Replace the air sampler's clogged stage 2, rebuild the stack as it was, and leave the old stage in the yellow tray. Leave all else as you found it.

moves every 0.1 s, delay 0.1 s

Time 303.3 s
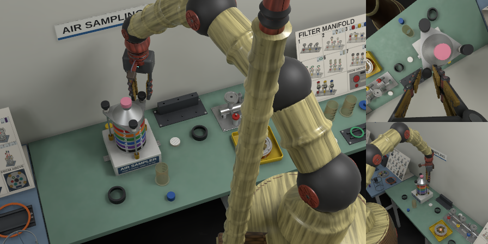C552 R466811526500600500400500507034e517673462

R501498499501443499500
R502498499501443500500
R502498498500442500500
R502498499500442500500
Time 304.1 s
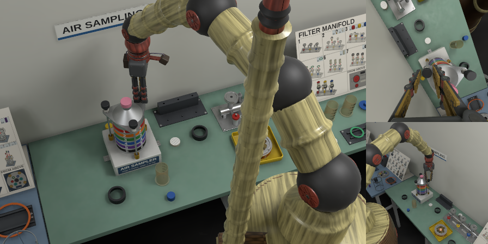C552 R466811527500600500503500400034e517673462

R501498499501442500500
R501498499501442500500
R501498498501442500500
R501498499500443500500
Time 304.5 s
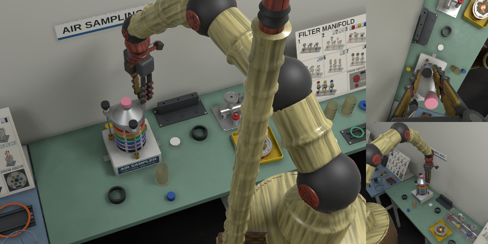C552 R466811527500600500576500435034e517673462

R501498499500443500500
R501498499501442500500
R502498499501445500500
R501497499501465500500
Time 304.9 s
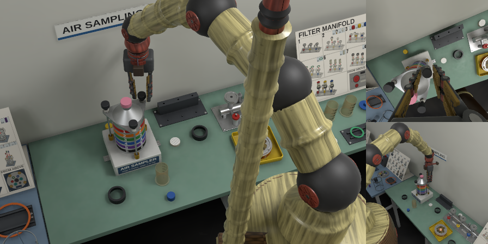C552 R466811527500600500599500512034e517674462

R501497498500487500500
R501498498
R501498499500500500484
hold
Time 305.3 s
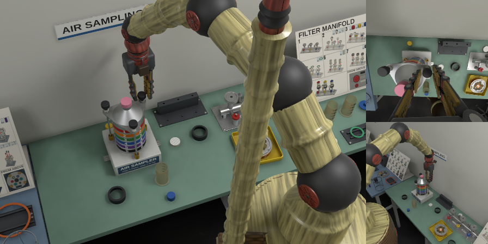C552 R466811526500600500591500542034e517673462

hold
hold
hold
hold
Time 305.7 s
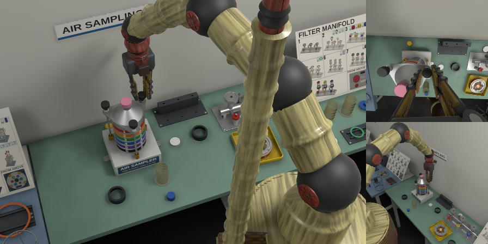C552 R466811527500600500591500542027e517674462

hold
hold
R501498498500504500500
R501498498500523500500
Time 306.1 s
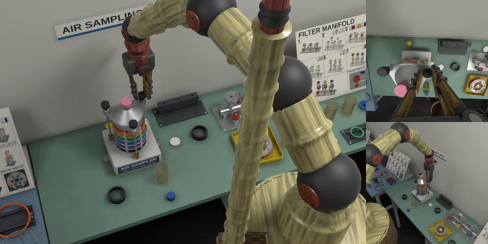C552 R466811527500600500591500542026e517674462

R501498498500544500490
R501498498500556500500
R501498498500558501500
R501498498500558501500
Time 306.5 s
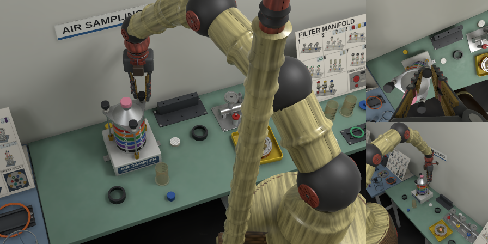C552 R466811527500600500600500491026e517674462

R501498498500558501500
R501498498500558501500
R501498498500558501500
R501498498500558501500
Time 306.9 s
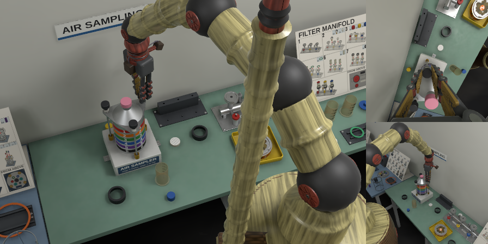C552 R466811527501600500560500420026e517674461

R501498498500558501500
R501498498500558501500
R501498498500558501500
R501498498500558501500
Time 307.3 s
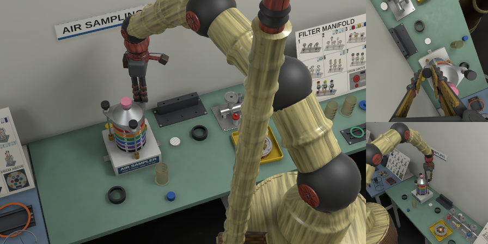C552 R467811527501600500482500402026e517674462

R501498498500558501500
R501498498500558501500
R501498498500558501500
R501498499500558501500
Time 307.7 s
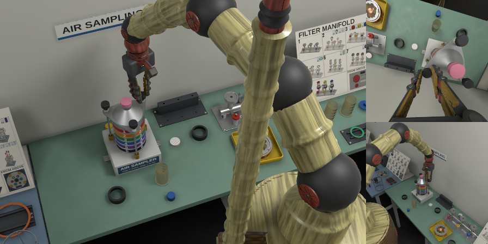C552 R467811527501600500415501448026e517674462

R501498499500558501500
R501498499500558501500
R501498499500558501500
R501498499500558501500
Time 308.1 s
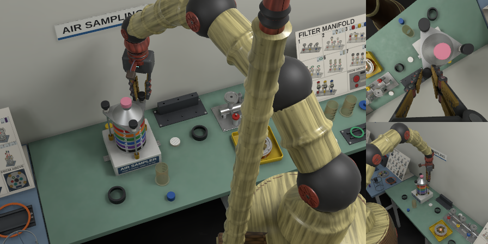C552 R467811527501600500404501528026e517674462

R501498499501558501500
R501498499501558501500
R501498499500558501500
R501498499501558501500
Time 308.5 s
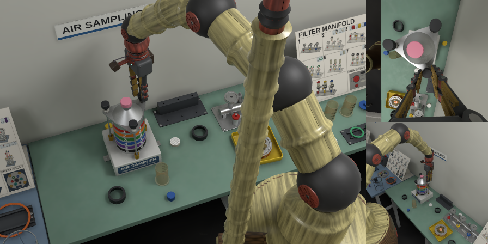C552 R466811526501600500456501590026e517674462

R501498499501558501500
R501498499500558500500
R501498499500554500510
R501498499501534500508
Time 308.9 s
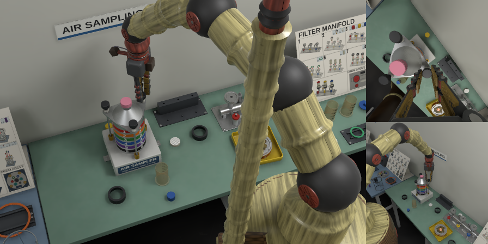C552 R466811527500600500537500593026e517674462

R501498498501513500500
Re495503507
R501498499500500500500
hold
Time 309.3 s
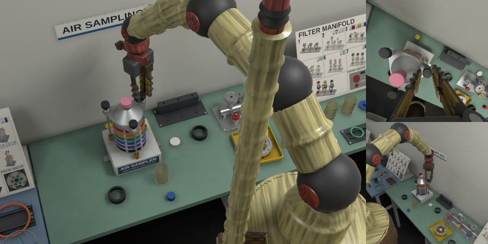C552 R466811526500600500564500577034e517674462

R502498499
hold
hold
hold
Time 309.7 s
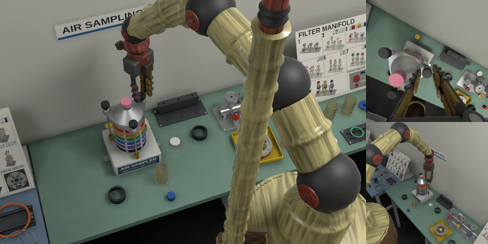C552 R467811527500600500564500577034e517673462

hold
R501498499500479500500
R501498499500457500500
R501498499500446500500
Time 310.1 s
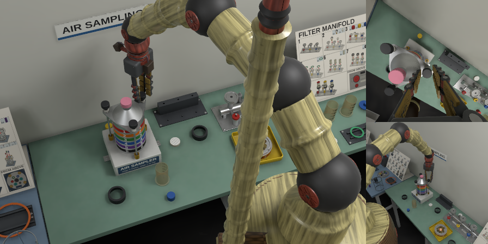C552 R466811527500600500547500588034e517674462

R501498498500446500500
R501498498500446500500
R501498498500446500500
R502498499500446500500
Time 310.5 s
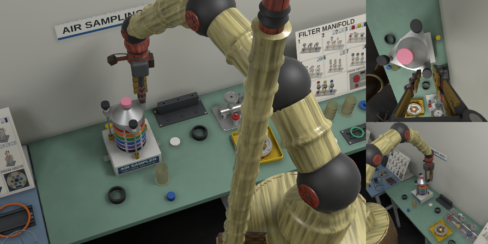C552 R466811526500600500472500596034e517674462

R502498499500446500500
R501498499500446500500
R501498499501446500500
R501498499501446500500
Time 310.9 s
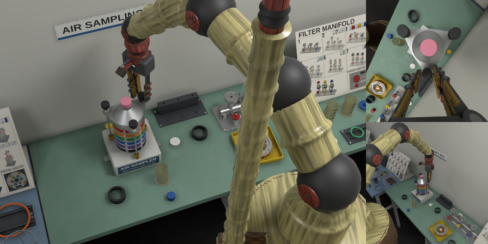C552 R466811527500600500412500548034e517674462

R501497498500446500500
R501497498500446500500
R502498499500446500500
R502499499500446500500
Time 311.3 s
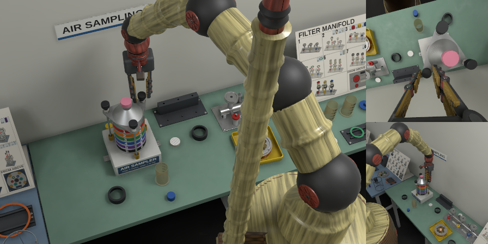C552 R466811526500600500404500473034e517673462

R501498499500446500500
R501498499501446500500
R501498499501446500500
R501498498500446500500
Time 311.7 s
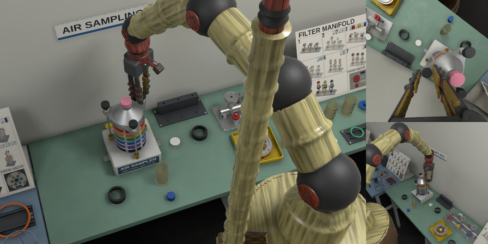C552 R466811527500600500451500413034e517674462

R501497499500446500500
R501498499501446500500
R502498499501446500500
R501498499501446500500
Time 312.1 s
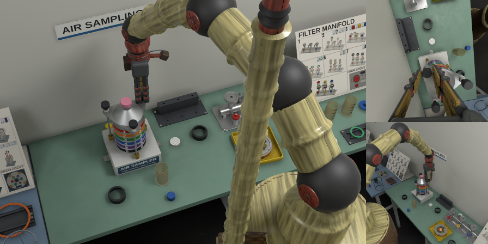C552 R466811526500600500526500403034e517674462

R501497499500446500500
R501498499500446499500
R501498499501446500500
R501498499501446500500
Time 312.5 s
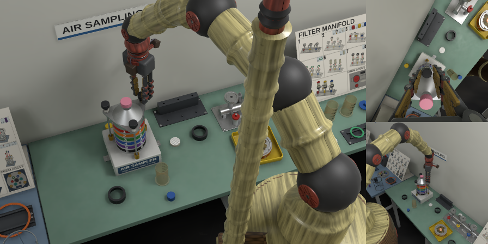C552 R466811527500600500586500450034e517674462

R502497498500446500500
R502498498500446500500
R501498499500450500500
R501498499500468500500
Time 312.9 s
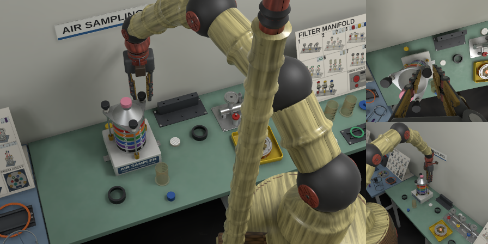C552 R467811526500600500597500524034e517674462

hold
R501498499500498500500
R501498499501500500484
hold
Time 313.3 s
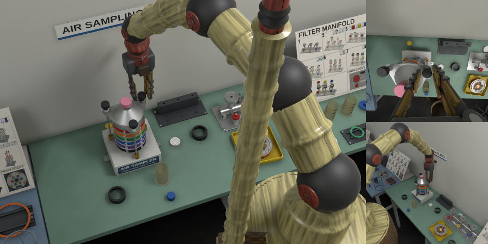C552 R466811527500600500590500543034e517674462

hold
hold
hold
hold
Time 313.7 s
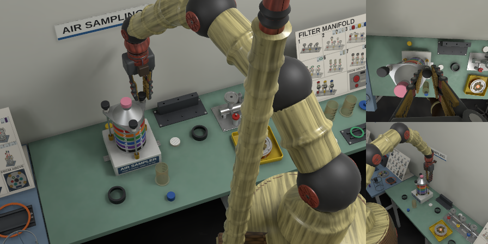C552 R466811527500600500591500543027e517674462

hold
hold
R501498498500504500500
R501498498500523500500
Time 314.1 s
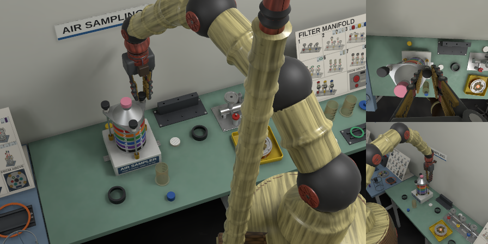C552 R466811527500600500591500541026e517674462

R501498498500544501500
R501498498500554501500
R501498498499556501500
R501498498499557501500
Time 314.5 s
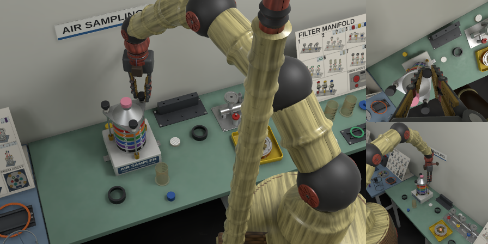C552 R466811527500600500596500472026e517674462

R501498498500558501500
R501498498500558501500
R501498498500557501500
R501498498500557501500
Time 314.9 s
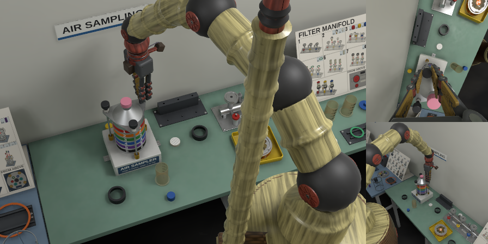C552 R466811527501600500554500416026e517674462

R501498498500557501500
R501498498500557501500
R501498498500557501500
R501498498500557501500
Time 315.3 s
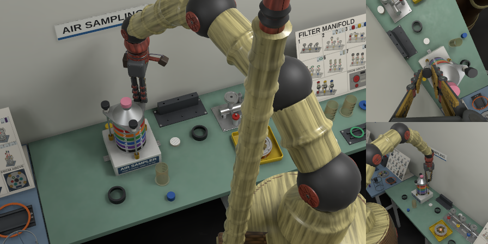C552 R467811527501600500475500403026e517674462

R501498498500558501500
R501498498500558501500
R501498498500557501500
R501498498500557501500
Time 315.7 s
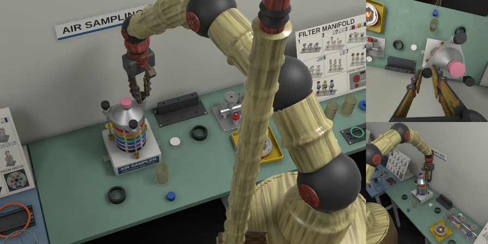C552 R467811527501600500408500462026e517674462

R501498499500557501500
R501498499500557501500
R501498499500557501500
R501498499500558501500
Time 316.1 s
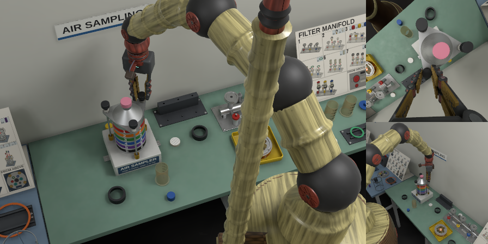C552 R467811526501600500409501542026e517674462

R501499499500558501500
R501499499500557501500
R501499499500557501500
R501499499500558500500
